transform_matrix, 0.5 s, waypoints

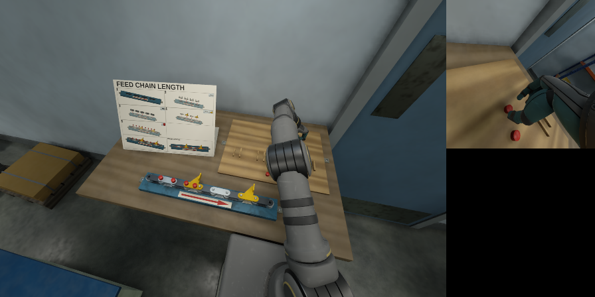R 621 -17 903, 0 0 -100, 26 -97 0, 16, tips 12 19 104, 13 60 105, 6 36 62. Base. Head 13 50. Camera 15 177 1503, 62 14 -77, 23 -97 0
matrix: 0.966 0.260 0.005 0.621 0.260 -0.966 0.002 -0.017 0.005 -0.001 -1.000 0.903; gripper: 0.016; thumb: 0.012 0.019 0.104; index: 0.013 0.060 0.105; middle: 0.006 0.036 0.062
base: 0.000 0.000 0.000
head: 0.229 0.877

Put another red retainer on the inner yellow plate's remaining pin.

matrix: 0.966 0.260 0.004 0.619 0.260 -0.966 0.002 -0.015 0.005 -0.001 -1.000 0.885; thumb: 0.012 0.019 0.105
